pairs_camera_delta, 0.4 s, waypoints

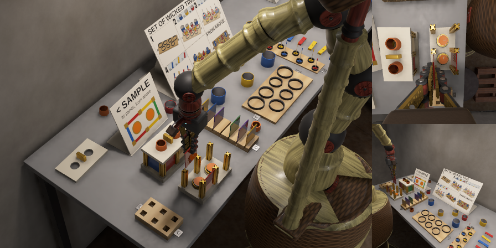R 15 73 1581, 2 62 78, 80 45 -38, 2. Base. Camera 1398, 2 -68 -74

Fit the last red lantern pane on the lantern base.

position x=+0 y=+3 z=+3 rotation rx=+0.8 ry=+0.3 rz=-0.6 grip=-2 | base forward=+0 left=+0 turn_left=+0.0
